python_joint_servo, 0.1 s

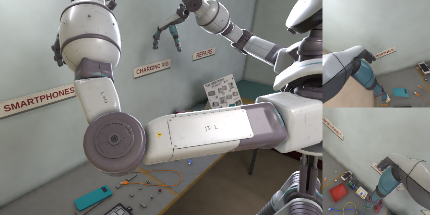R joints 102 52 -61 111 -109 98 -128, 657 -221 611, -1 0 -100, 100 0 -1, 119, tips 21 -14 152, 30 130 154, 6 130 155. L joints 91 45 -43 96 60 -103 34, 739 295 631, 0 0 -100, -100 0 0, 119, tips 22 14 152, 30 -130 154, 6 -130 154. Torso joints 557. Base. Camera 114 808 825, 44 -78 -44, -87 -49 0
right.servo_j([1.773, 0.908, -1.058, 1.930, -1.902, 1.706, -2.237])
right.gripper.move(0.119)
right.move_thumb(0.021, -0.014, 0.152)
right.move_index(0.030, 0.130, 0.154)
right.move_middle(0.006, 0.130, 0.155)
left.servo_j([1.589, 0.781, -0.743, 1.667, 1.046, -1.797, 0.592])
left.gripper.move(0.119)
left.move_thumb(0.022, 0.014, 0.152)
left.move_index(0.030, -0.130, 0.154)
left.move_middle(0.006, -0.130, 0.154)
torso.move(0.557)
base.move(0.000, 0.000, 0.000)

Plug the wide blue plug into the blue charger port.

right.servo_j([1.771, 0.915, -1.056, 1.932, -1.899, 1.701, -2.240])
left.servo_j([1.593, 0.777, -0.746, 1.669, 1.044, -1.801, 0.596])
base.move(0.004, 0.021, 0.024)
